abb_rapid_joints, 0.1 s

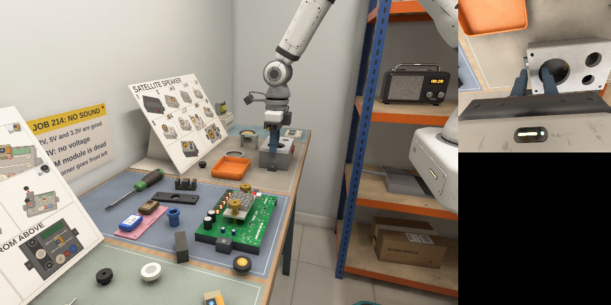R joints 5 38 114 0 28 -6, 539 -45 71, 0 0 -100, 0 -100 0, 26. Torso joints 592. Base. Camera 397 748 357, 32 -88 -35, -94 -34 -1
MoveAbsJ [5.4,37.9,114.5,0.3,27.6,-5.7], vmax, fine, tool0;
g_MoveTo 25.9;
Set_torso [591.8];
Set_base [0.0,0.0,0.0];

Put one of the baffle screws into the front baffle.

MoveAbsJ [5.4,37.4,114.5,0.3,28.1,-5.7], vmax, fine, tool0;
Set_base [0.2,0.0,0.0];
